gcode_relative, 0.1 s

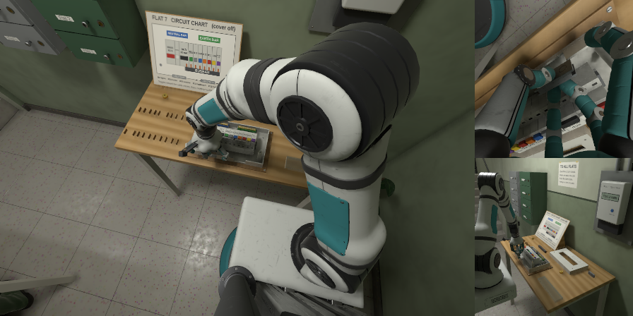R 344 392 73, 10 7 -99, 100 0 10, 10, tips 0 -11 147, 62 -20 146, 8 11 146, -8 11 147, -62 -20 146. Base. Camera 1 203 760, 43 10 -90, 23 -97 0

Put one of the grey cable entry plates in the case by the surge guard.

G91 G1 X0.7 Y-0.1 Z-0.1 A-0.3 B0.6 C0.0 S0.0
